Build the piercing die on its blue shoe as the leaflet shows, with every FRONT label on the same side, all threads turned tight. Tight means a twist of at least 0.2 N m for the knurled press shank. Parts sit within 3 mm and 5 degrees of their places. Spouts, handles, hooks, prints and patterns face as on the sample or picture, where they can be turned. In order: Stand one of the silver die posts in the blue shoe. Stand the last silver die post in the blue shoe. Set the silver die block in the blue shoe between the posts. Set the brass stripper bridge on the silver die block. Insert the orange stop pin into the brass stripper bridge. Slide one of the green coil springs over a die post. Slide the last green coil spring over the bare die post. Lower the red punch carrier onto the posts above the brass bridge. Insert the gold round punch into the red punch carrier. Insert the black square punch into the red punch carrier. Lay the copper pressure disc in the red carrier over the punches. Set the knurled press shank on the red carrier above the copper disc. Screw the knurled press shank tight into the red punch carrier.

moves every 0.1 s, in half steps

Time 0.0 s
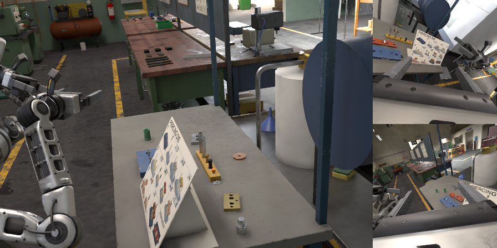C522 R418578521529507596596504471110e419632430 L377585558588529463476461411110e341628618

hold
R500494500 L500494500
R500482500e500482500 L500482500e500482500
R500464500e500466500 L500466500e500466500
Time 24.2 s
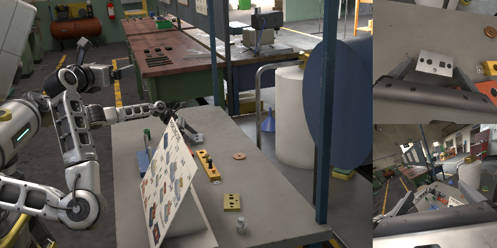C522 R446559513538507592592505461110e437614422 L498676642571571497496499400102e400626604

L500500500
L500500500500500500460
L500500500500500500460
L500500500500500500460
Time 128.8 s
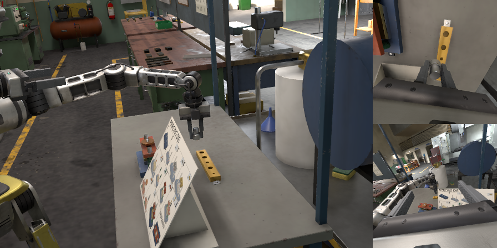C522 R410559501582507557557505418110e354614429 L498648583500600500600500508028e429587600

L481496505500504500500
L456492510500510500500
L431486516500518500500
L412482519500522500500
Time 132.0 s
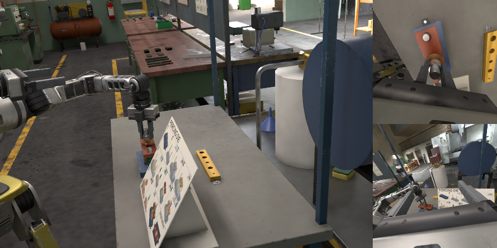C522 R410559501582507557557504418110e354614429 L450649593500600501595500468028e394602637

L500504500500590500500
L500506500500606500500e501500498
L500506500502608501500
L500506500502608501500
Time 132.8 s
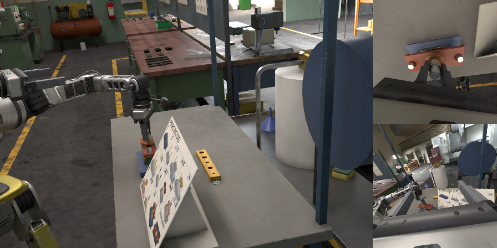C522 R410559501582507557557504418110e354614429 L450649593501600500471500404028e393601637

L501506498502610501500
L501506498502610501500
L500506500503608500500e503502497
L500506500503608500500
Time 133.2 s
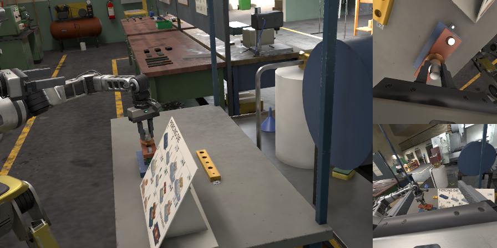C522 R410559501582507557557504418110e354614429 L450649593500600500415500447028e393601637

L501506498503610500500
L501506498503610500500
L501504498503608500500e505500497
L501504498503608500500
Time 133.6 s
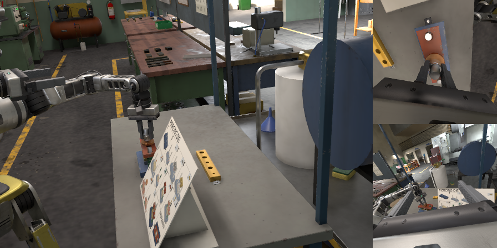C522 R410559501582507557557504418110e354614429 L450649593500600500406500534028e393601637

L500504500503610500500
L500504500503610500500e501502498
L500506500503608500500
L500506500503608500500
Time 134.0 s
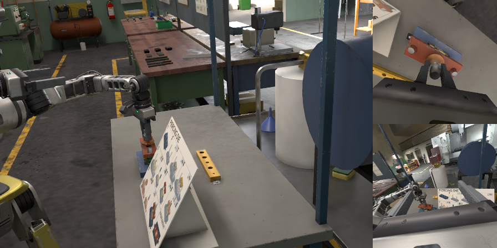C522 R410559501582507557557504418110e354614429 L450649593500600500460500592028e393601637

L500506500502610501500
L500506500502610501500e501504498
L500506500503600500500
L500504500503562500500
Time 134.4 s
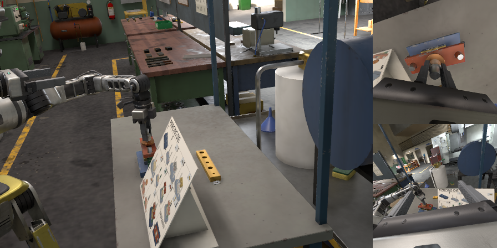C522 R410559501582507557557504418110e354614429 L451649593500600500537500593028e394601637

L500504500503524500500
hold
hold
L500500500500500500500
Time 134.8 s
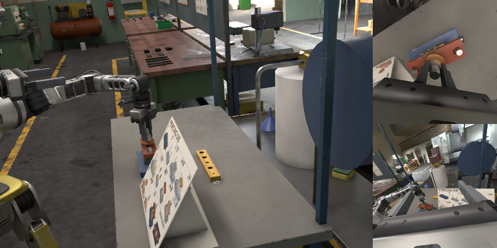C522 R410559501582507557557504418110e354614429 L450649593500600500547500588028e394601637

hold
hold
hold
L500500500500500500510
hold
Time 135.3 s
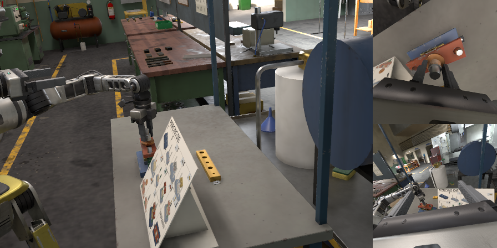C522 R410559501582507557557505418110e354614429 L451649593500600500547500588038e394601637

hold
hold
L500500500500498500500
L500502500501464498500
L501504498501420498500
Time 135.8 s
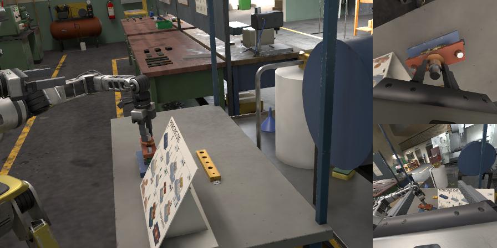C522 R410559501582507557557504418110e354614429 L451649593500600500528499596038e394601637

L501504498500398500500
L500502500500392500500e501504498
L500500500500392500500
L500500500501392498500
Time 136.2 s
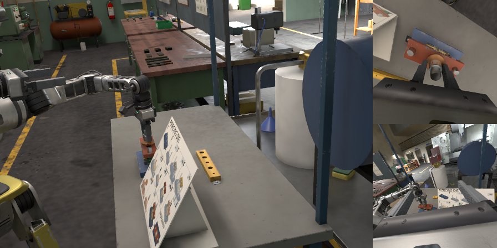C522 R410559501582507557557505418110e354614429 L451650593500600501459499591038e394601637

L500500500501392498500
L500500500498392499500e496504502
L500500500498392499500
L502500501500392500500
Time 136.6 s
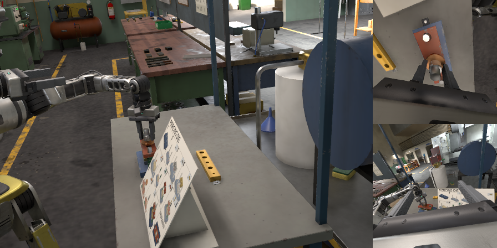C522 R410559501582507557557504418110e354614429 L451650593500600501406500533038e394601637

L500500500500392500500
L500500500500392497500e497506500
L500500500500392497500
L500500500500392500500
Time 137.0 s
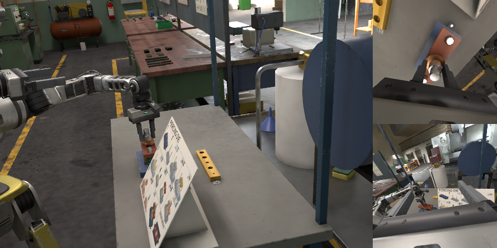C522 R410559501582507557557504418110e354614429 L451650593500600501417501445038e394601637

L500500500500392500500
L500500500498392499500e497506500
L500500500498392499500
L500500500500392500500
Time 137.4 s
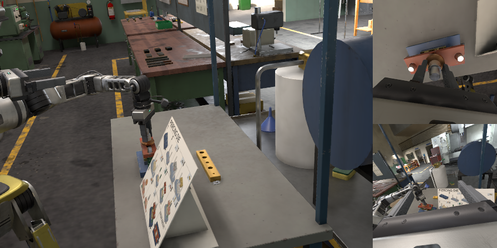C522 R410559501582507557557504418110e354614429 L451650593500600500483500401038e394601637

L500502500500392500500
L500500500501392498500e501506498
L500500500500392500500
L500500500498392499500
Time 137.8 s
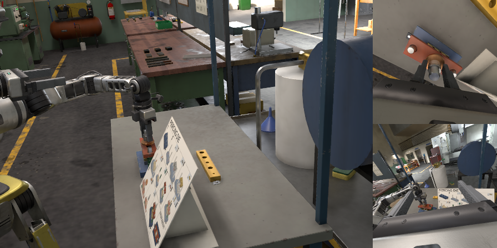C522 R410559501582507557557504418110e354614429 L451650593500600500561500420038e394601637

L500500500500392500500
L500500500500392500500
L500500500501392498500e501504498
L500500500500392500500
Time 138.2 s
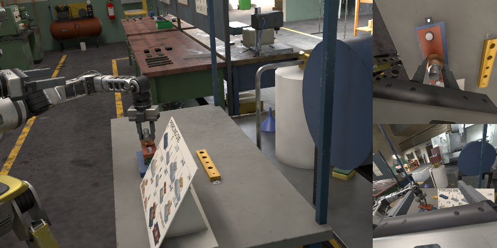C522 R410559501582507557557505418110e354614429 L451650593500600501599500490038e394601637

L500500500498392499500
L500500500500394500500
L500500500500428500500e501504498
L500500500500472500500
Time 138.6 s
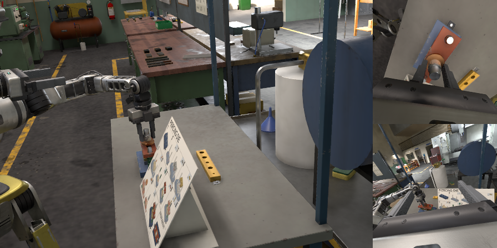C522 R410559501582507557557505418110e354614429 L451650593500600501587500550038e394601637

hold
hold
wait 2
L500500500500500500462
hold
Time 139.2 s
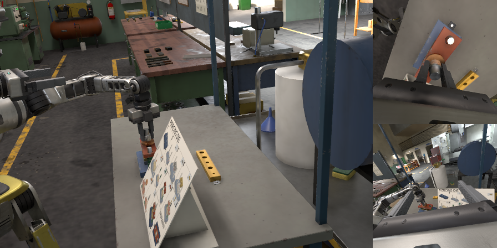C522 R410559501582507557557505418110e354614429 L451650593500600501586500550028e394602637

hold
hold
L500500500500516500500
L500500500500558500500
L500500500500594500500
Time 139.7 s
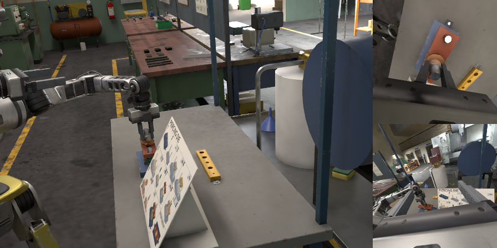C522 R410559501582507557557505418110e354614429 L451650593500600501591500541028e394601637

L500500500500606500500
L500500500502608501500e501504498
L502500501502608501500
L502500501502608501500
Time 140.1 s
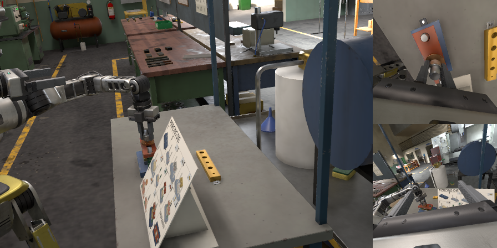C522 R410559501582507557557504418110e354614429 L450650593500600500593500463028e393602637

L503500500502608501500
L503500500502608501500e504500498
L503500500503608500500
L503500500503608500500
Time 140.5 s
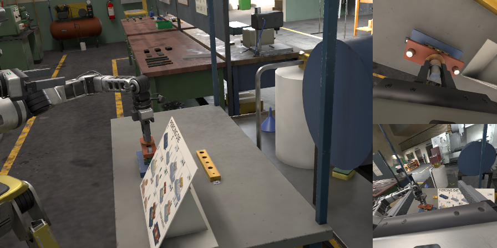C522 R410559501582507557557504418110e354614429 L450650593500600500527500404028e393601637

L503500500503608500500
L503500500503608500500e501502498
L503500500503608500500
L503500500503608500500
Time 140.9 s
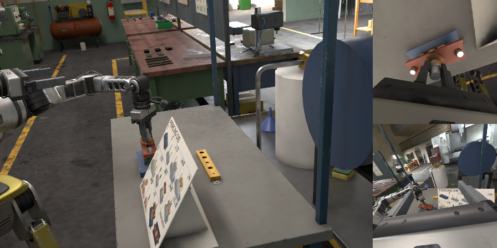C522 R410559501582507557557504418110e354614429 L450650593500600499449500414028e393601637

L501500498503610500500
L503500497503610500500e504500498
L503500497503608500500
L503500497503608500500
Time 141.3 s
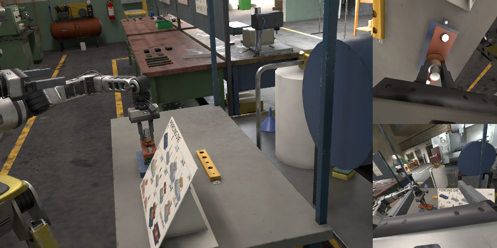C522 R410559501582507557557504418110e354614429 L450650593500600500402500479028e393601637

L501500498503608500500
L501500498501608498500e501502498
L501500498501608498500
L501500498500608500500
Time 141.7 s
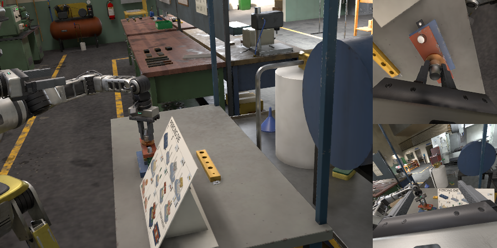C522 R410559501582507557557504418110e354614429 L451650593500600500418500557028e393601637

L501500498502608501500
L501500498500608500500e501504498
L501500498500610500500
L501500498500608500500
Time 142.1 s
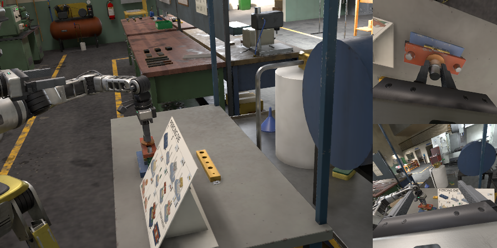C522 R410559501582507557557504418110e354614429 L451650593500600500486500599028e394601637

L501500498500608500500
L500500500502592501500
L500500500500550500500e503506497
hold
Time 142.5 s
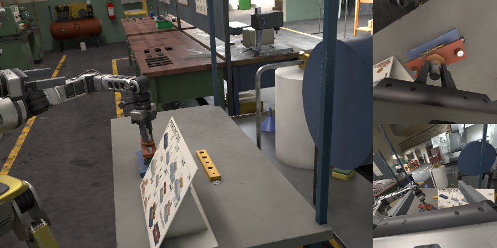C522 R410559501582507557557504418110e354614429 L451650593500600500546500589028e394601637

hold
hold
L500500500500500500510
hold
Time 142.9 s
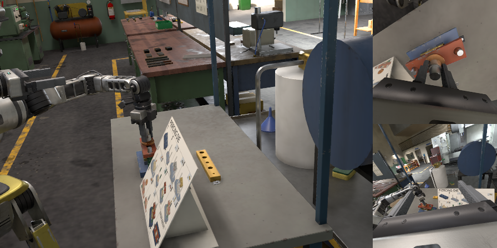C522 R410559501582507557557504418110e354614429 L451650593500600500547500588038e394601637

hold
hold
L500500500500482500500
L500500500501440498500
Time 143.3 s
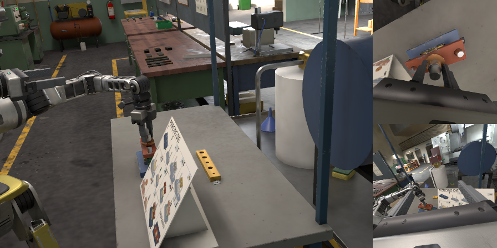C522 R410559501582507557557505418110e354614429 L451650593500600500542500591038e394601637

L500500500501406498500
L500500500500394500500
L500500500500392500500e501504498
L500500500500392500500
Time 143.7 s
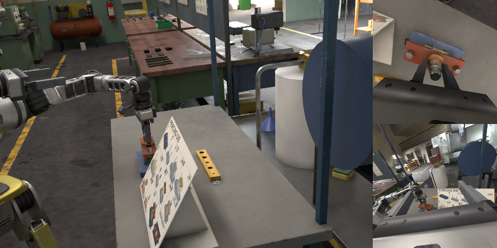C522 R410559501582507557557505418110e354614429 L451650593500600501459499591038e394601637

L500500500498392499500
L500500500498392499500
L500500500498392499500e501502498
L500500500500392500500
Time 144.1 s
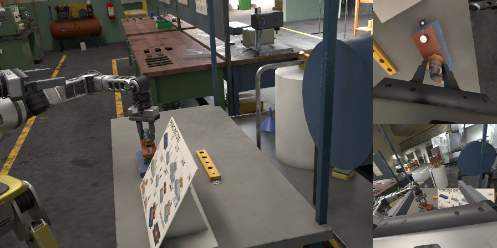C522 R410559501582507557557504418110e354614429 L451650593500600500409500542038e394601637

L500500500500392500500
L500500500500392500500e501504498
L500500500500392497500
L500500500501392498500
